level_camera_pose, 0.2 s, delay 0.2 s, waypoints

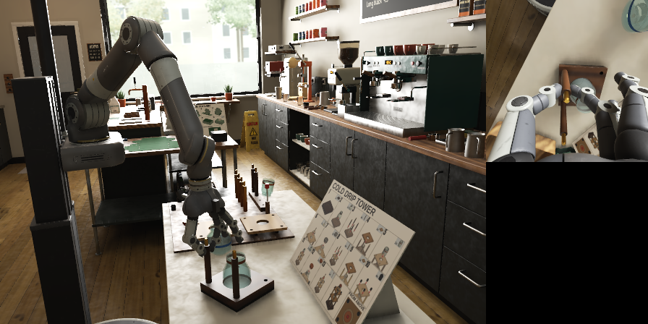R -121 506 1052, 3 100 4, 71 -5 70, 10, tips 0 -20 175, 30 94 176, 0 14 177, -30 96 176. Base. Camera 1427, -1 25 97, 100 4 0
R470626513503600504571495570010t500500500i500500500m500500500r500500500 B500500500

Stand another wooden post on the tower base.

R470626513503600503571495571000t500512496m500482493
